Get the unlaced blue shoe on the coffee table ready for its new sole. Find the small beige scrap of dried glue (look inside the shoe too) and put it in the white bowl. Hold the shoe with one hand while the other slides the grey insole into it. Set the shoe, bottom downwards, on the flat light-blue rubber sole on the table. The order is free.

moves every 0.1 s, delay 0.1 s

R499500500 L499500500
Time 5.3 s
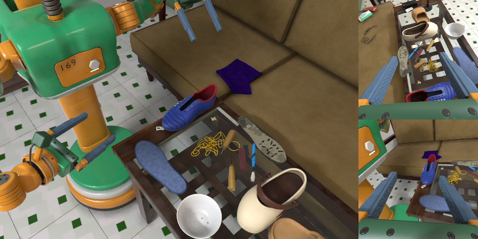C549 R449627358548527583579528445080e378620335 L519609431543558431413507452080e472617491

R499502500 L499502500
R499507501e500507500 L499506501e500507500
R499514501e500515500 L499513501e501514500
R499520500e500520500 L499520500e500520500
R499524500e500522500 L499525500e497524500
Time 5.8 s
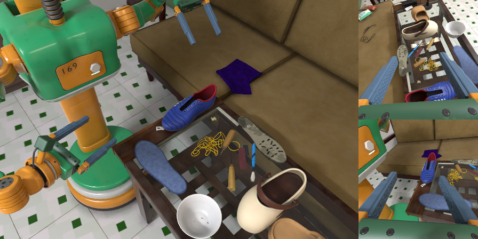C549 R449631358548527583579528445080e378623335 L519614431543558431413507452080e472620491

R499526500e500523501 L499526500e496525500
R499522500e500521500 L499521501e499521500
R499519500e500519500 L499518501e501519500
R499519501e500519500 L499519501e500519500
R500518501e500519500 L499519500e500519500
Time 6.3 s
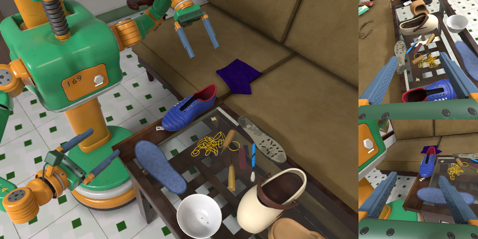C549 R449644357548527583579528445080e377635335 L519626431543558431413507452080e471632491

R500519500e500519500 L499519500e501519500
R499520500e500520500 L499520500e500520500
R499519500e500520500 L499519500e500519500
R499519500e500520500 L499519501e500519500
R499520500e500520500 L500519501e500520500
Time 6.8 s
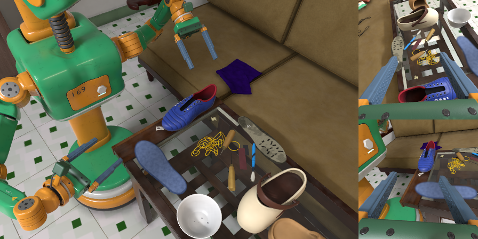C549 R449655357548527583579528445080e378648335 L519638431543558431413507452080e471645491

R499518501e500519500 L500518500e501519500
R499513501e500516499 L499513500e504515500
R499506500e500510499 Le504509500
Re500503499
L499500500
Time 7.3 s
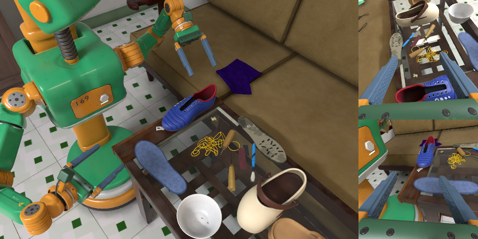C549 R449661357548527583579528445080e378654335 L519643431543558431413507452080e473651491

hold
hold
R500501501 L502506500502497503497
L505513500505493507492
L507518499507490510500
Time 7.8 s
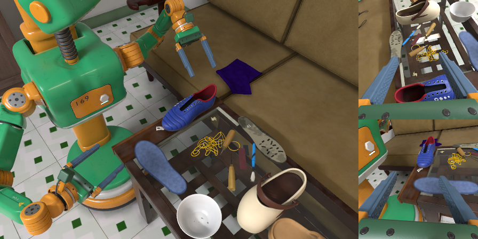C549 R449661358548527583579528445080e378654335 L520646431543563435415504448072e473649491

R499500500 L507521499508489511496
L507522499508489511500
L507522500508488512495
L507521500509488512500
L507521500509488512496
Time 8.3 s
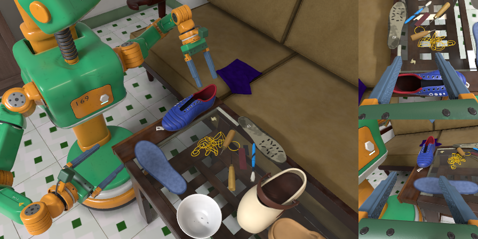C549 R449661358548527583579528445080e378654335 L524656430539579452426496433063e477642491

L507521499508488512500
L507521499508488512495
L507521500509488511500
L506520500509488511496
L506519499508488511500
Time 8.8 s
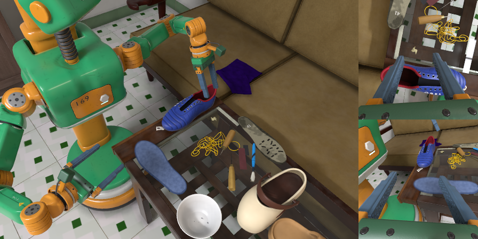C549 R449661358548527583579528445080e377654335 L528668429527592474443493418050e488635486

L506520499508488512495
L506520499509488512500
L506521499509488511494
L505525499508488510500
L505530499507490509497
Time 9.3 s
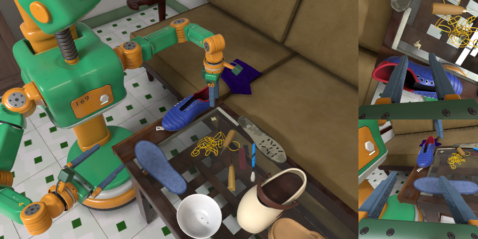C549 R449661358548527583579528445080e377654335 L532681428507600495466497406039e501633473

L503532499505493507500
L502531499502496503500
L501527500501498500500
L500521501
L499512500
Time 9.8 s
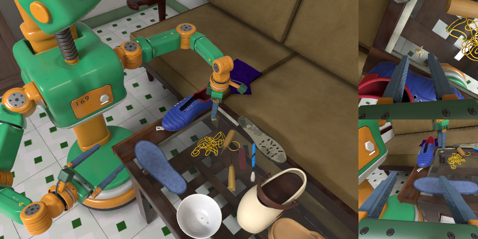C549 R449661358548527583579528445080e377654335 L533697428500600501473501404036e504635469

L499503500499500500497
L500499500499500500497
hold
hold
L499500500
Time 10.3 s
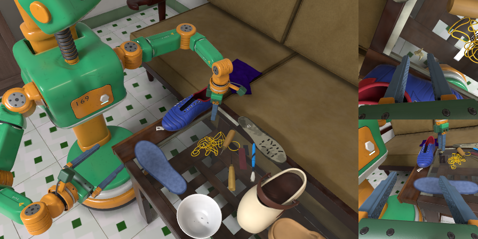C549 R449661358548527583579528445080e377654335 L533698428500600500473500404033e504635469

hold
hold
hold
hold
hold
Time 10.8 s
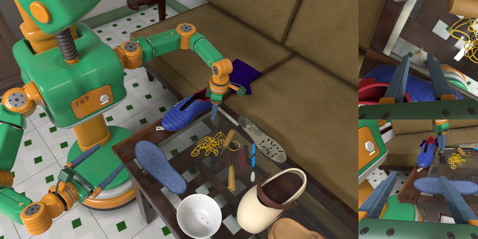C549 R449661358548527583579528445080e377654335 L533698428500600500473500404033e504635470

L499499500
hold
hold
hold
L499500500
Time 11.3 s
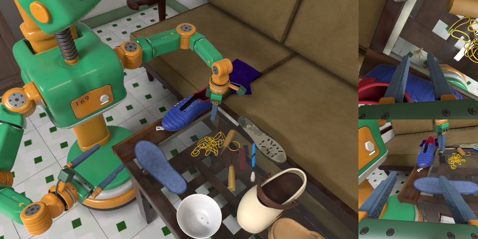C549 R449661358548527583579528445080e377654335 L533698428500600500473500404033e504635470

L499502499500499500500
L499504499
L499504499500498500500
L499503499
L499503499500498499500
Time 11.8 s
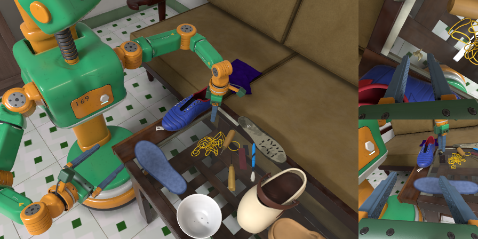C549 R449661358548527583579528445080e377654335 L533699427500600500475500403033e504635469

L499504500
L500504500
L500504500
L499504500
L499504500
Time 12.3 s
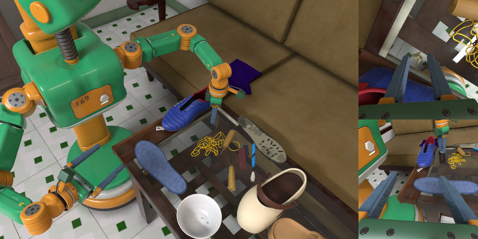C549 R449661358548527583579528445080e377654335 L533702427501600500477500403033e504636469

L499503500
L499503500
L499500500
hold
hold
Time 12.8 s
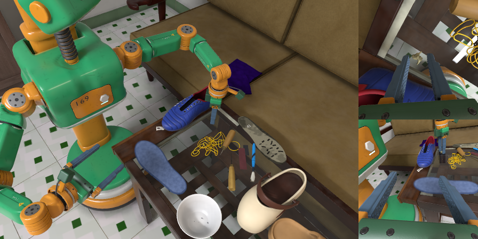C549 R449661358548527583579528445080e377654335 L533702427501600500477500403033e504636469

hold
hold
hold
hold
L500501501500500500497
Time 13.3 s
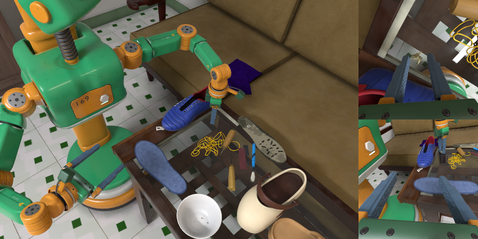C549 R449661358548527583579528445080e377654335 L533702427501600500477500403033e504636469

hold
hold
hold
hold
hold
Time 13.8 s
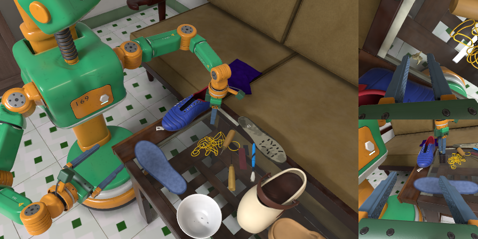C549 R449661358548527583579528445080e377654335 L533702427501600500477500403031e504636469

L499501500500500500497
hold
L499501500500500500497
hold
L500501500500500500497
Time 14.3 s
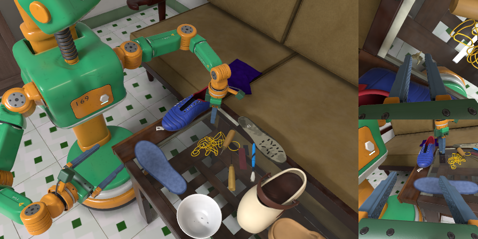C549 R449661358548527583579528445080e377654335 L533702427501600500477500403024e504636469

hold
L500501501500500500497
hold
L500501500500500500497
hold
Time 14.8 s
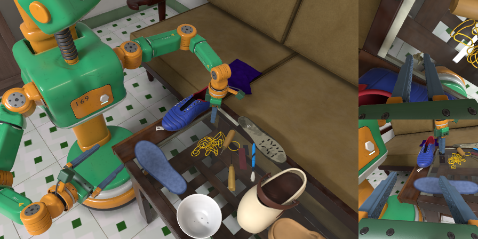C549 R449661358548527583579528445080e377654335 L533702427501600500476500403019e504636469

L500501500500500500497
L500501500500500500497
L499501500500500500497
L499501501500500500497
L499501501500500500497
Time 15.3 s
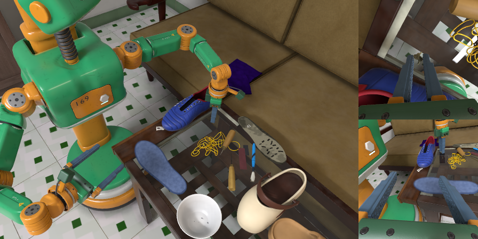C549 R449661358548527583579528445080e377654335 L533702427501600500476500403017e504636469

L499500501500500500497
L500492500
L500482500500500500497
L499469498
L498461495499502499500
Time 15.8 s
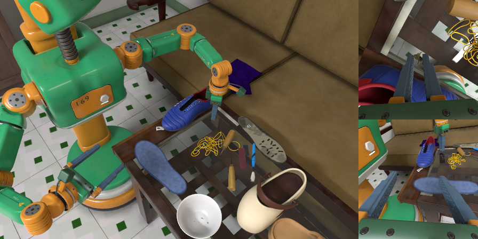C549 R449661358548527583579528445080e377654335 L533697427501600500476500403015e504635469

L496462483497506497497
L493469471495510495500
L491482462494513494500
L489493458493514493500
L488498456492515493500
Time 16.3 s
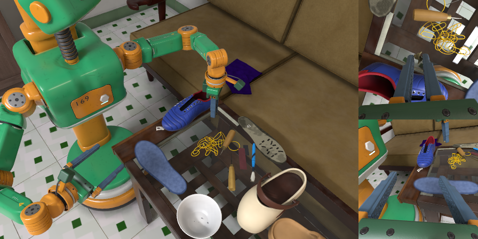C549 R449661358548527583579528445080e377654335 L529682411509599490459495409015e507634464

L488499456491516493500
L488500456491516493500
L488500456491515492500
L488499455491515492500
L488499455491516492500
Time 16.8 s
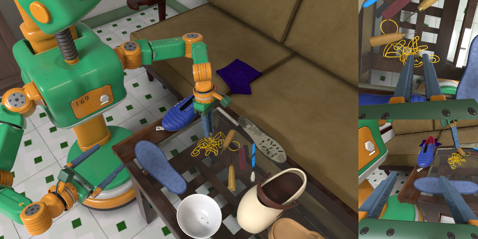C549 R449661358548527583579528445080e377654335 L524682390517595474437491423015e510636456

L487500456491516493500e504503480
L487499456491515493500e504501480
L487499456491515492500e502504477
L487499456491516492500e501508476
L487499456490516492500e500506478
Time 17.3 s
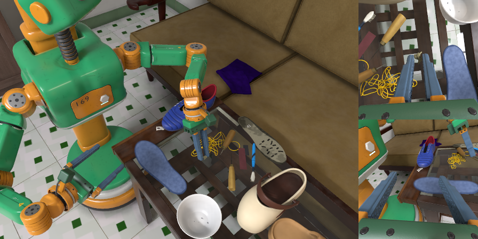C549 R449661357548527583579528445080e377654335 L517682367520588457417492445015e512638444

L487499456490516492500
L486498456491515492500
L486498458491515493500
L489498466492512494500
L492498475494509495500
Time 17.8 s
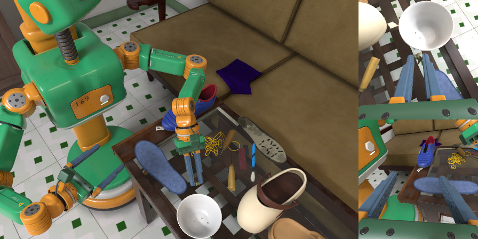C549 R449661357548527583579528445080e377654335 L511681344517578439405498470015e511641431

L495499486496506497500
hold
hold
hold
L501505495
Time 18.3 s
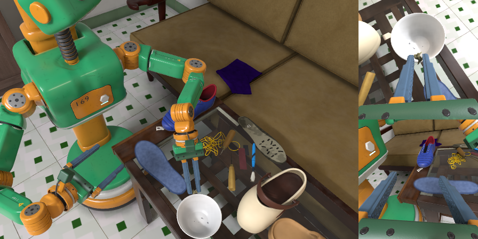C549 R449661357548527583579528445080e377654335 L509681339515575435403500477015e510642428

L502512489
L503519484
L504522482
L504523480
L504522481
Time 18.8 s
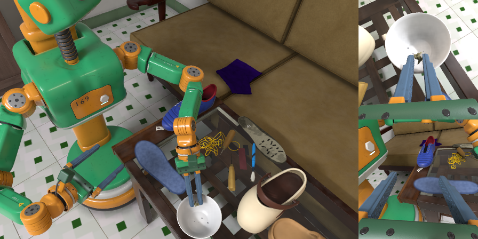C549 R449661357548527583579528445080e377654335 L511690332515575435403500477015e508646422

L503519484
L502515487499500500519
L501508493
hold
L500500501500499499500
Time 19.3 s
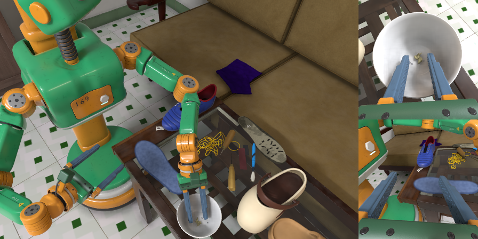C549 R449661357548527583579528445080e377654335 L512698325515575435403499477034e503649415

hold
L500500500
hold
hold
hold
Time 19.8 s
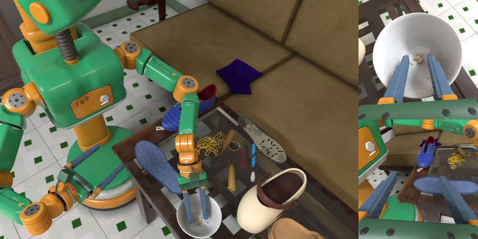C549 R449661357548527583579528445080e377654335 L512698325516575435403500476034e503649415

hold
hold
L500500501
hold
hold
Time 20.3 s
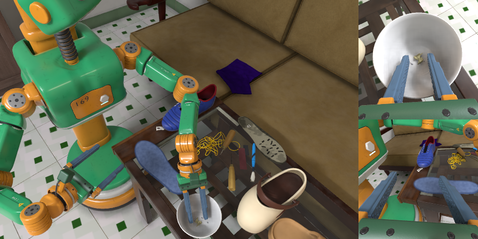C549 R449661357548527583579528445080e377654335 L512698325516575435403500476034e503649415

L500491502
L499481504
L498470506
L498463509
L497459517500501500500
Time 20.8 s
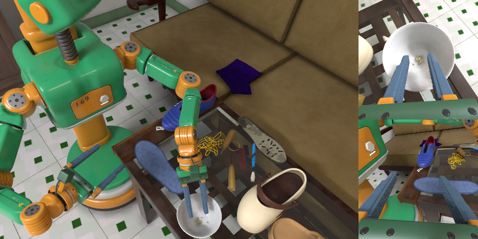C549 R449661357548527583579528445080e377654335 L512688327516574435403500476034e505646416

L496460526501503500505
L498471538502508500500
L500485548503513500505e512488545
L502496554504515500500e508493549
L503500555505516500505
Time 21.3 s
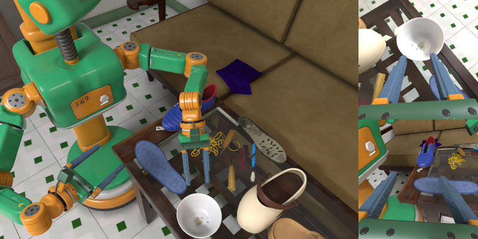C549 R449661357548527583579528445080e377654335 L511673345508576435401502489044e511638431

L503502556505517499500
L503502556505517499505
L503503556505517499500
L503502556505518499505
L504502556505518500500
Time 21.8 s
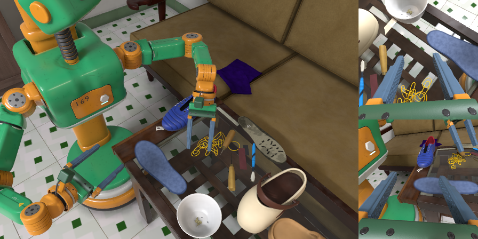C549 R449661358548527583579528445080e377654335 L514674375492580441402505520059e509636458

L504502556505517500505
L504502557506517499500
L504501557506517499505
L503501557505517499500
L503502557505517499505
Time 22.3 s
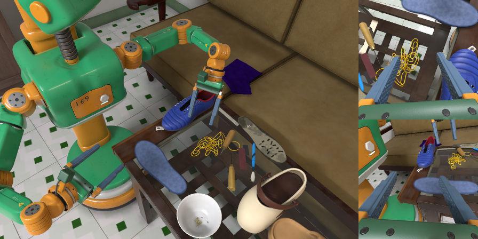C549 R449661358548527583579528445080e377654335 L517675408476585453414504551069e500632475

L504502557505517498500
L504502557505517499504
L504502555505517499500
L504502550505515499500
L503501539505512499500
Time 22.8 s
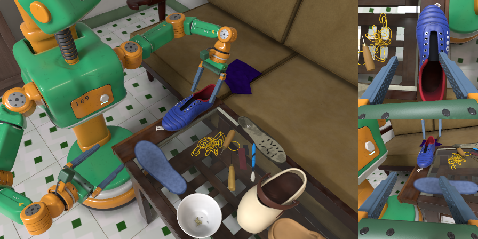C549 R449661358548527583579528445080e377654335 L520676437466588467433502574078e495630480

L502501527504509499500
L500501514
Le501504500
hold
L500499500
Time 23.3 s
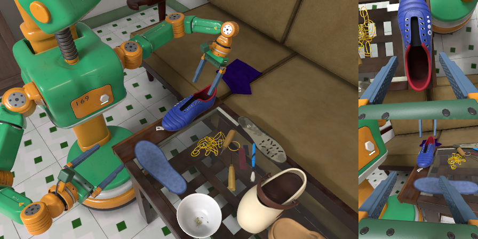C549 R449661358548527583579528445080e377654335 L521677445465590473439500579078e495631480

hold
L499501500
L499507500499500501500
L499513499498500502500
L499518498498500503500
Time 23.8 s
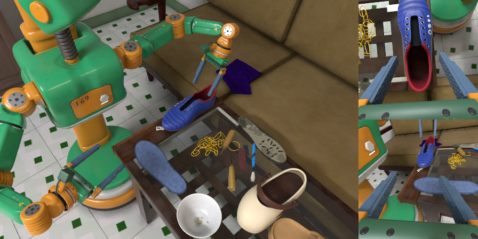C549 R449661358548527583579528445080e377654335 L521679444463589472439500579078e495631480

L498521498498500503500
L496519497498500502500
L495516497
L495514497
L494513496
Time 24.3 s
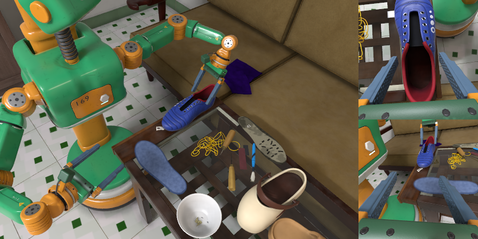C549 R449661358548527583579528445080e377654335 L519689443460586470439499579078e496632479

L495512496
L495511497
hold
L499501500
hold
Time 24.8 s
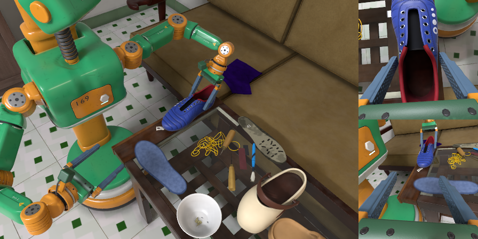C549 R449661358548527583579528445080e377654335 L517694441460587470439499579078e495632480

L499500500500500500460
L499500500500500500460
L499500500500500500460
L499500500500500500490
L499500500500500500490
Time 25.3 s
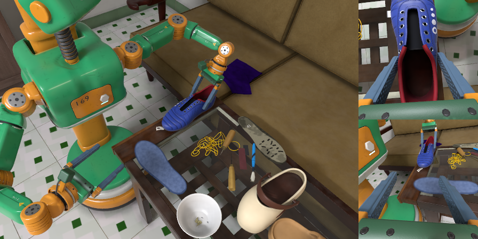C549 R449661358548527583579528445080e377654335 L517694441460587470439499579072e496632480

L499500500500500500490
hold
hold
hold
hold
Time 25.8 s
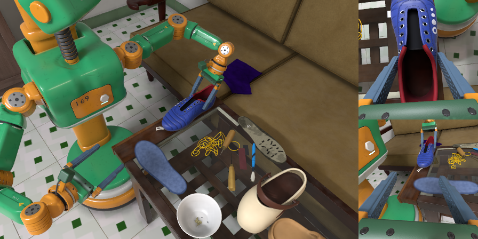C549 R449661358548527583579528445080e377654335 L517694441460587470439499579072e496632480

L500493500
L500486499
L500482493
L500481486499501500500
L500487477499502500500
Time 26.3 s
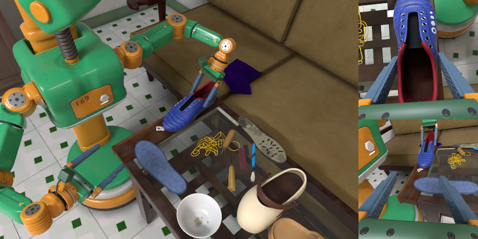C549 R449661358548527583579528445080e377654335 L518687438460587471440499580072e496632479

L500495471499502500500
L496500469499503501500
L491502469499503500500
L486504471499503500500
L484506475499503501500
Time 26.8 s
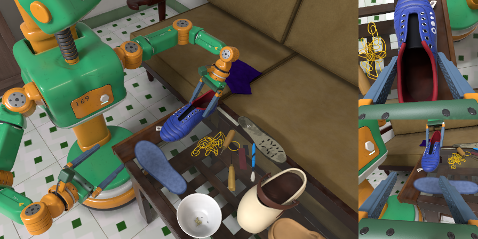C549 R449661358548527583579528445080e377654335 L515687424459587473444499583072e501633474

L487509482499502501500
L492512489
L496513496
L498511499
L499507500
